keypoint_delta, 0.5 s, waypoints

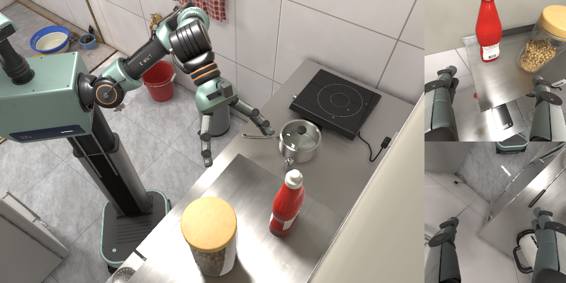R -787 1058 129, 0 100 0, 99 0 11, 126, tips 0 -75 146, 12 74 147, -12 74 147. L 11 620 421, 38 65 -66, -87 0 -50, 126, tips 0 75 145, 12 -74 147, -12 -74 147. Camera 2272, -6 82 57, 100 7 0

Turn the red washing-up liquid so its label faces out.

R500500500500500500500500500 L504506401630450489542450584
